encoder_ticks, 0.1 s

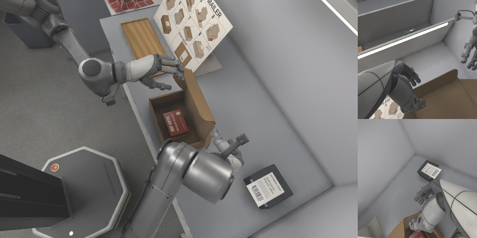R joints 15 26 -16 123 27 -89 117, 613 -203 1058, 34 77 -54, 48 -64 -60, 48, tips 13 18 134, 25 83 135, 7 83 135, -11 84 132. L joints 26 36 -72 112 -58 -60 105, 561 21 1062, 74 -31 -59, -61 6 -79, 44, tips 14 -21 134, 25 -81 135, 6 -81 135, -12 -81 132. Torso joints 887. Base. Camera 361 -311 1622, 26 34 -90, 90 -42 10
2218,2349,1870,3450,2357,1040,3384,48,13,18,134,25,83,135,7,83,135,-11,84,132,2348,2457,1232,3319,1386,1361,3245,44,14,-21,134,25,-81,135,6,-81,135,-12,-81,132,887,0,0,2048

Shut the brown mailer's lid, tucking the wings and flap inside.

2218,2349,1870,3449,2356,1040,3384,48,13,18,134,25,83,135,7,83,135,-11,84,132,2347,2490,1254,3376,1502,1359,3220,48,14,-19,134,25,-83,136,6,-84,135,-12,-83,131,888,0,0,2048
